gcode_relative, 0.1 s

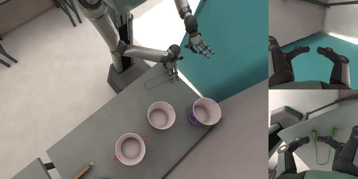R 387 79 24, 6 -2 -100, 97 -24 6, 18, tips 0 -19 129, 23 102 129, 0 17 131, -23 102 129. L 452 284 133, 63 8 -77, -77 2 -63, 18, tips 0 19 129, 23 -101 131, 0 -17 131, -23 -100 131. Base. Camera 642 -438 1029, -27 21 -94, 62 78 -1

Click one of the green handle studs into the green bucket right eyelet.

T1 G91 G1 X0.3 Y-0.6 Z-1.6 A0.0 B0.0 C0.0 S18.3
T2 G91 G1 X0.0 Y0.0 Z0.0 A0.0 B0.0 C0.0 S18.2
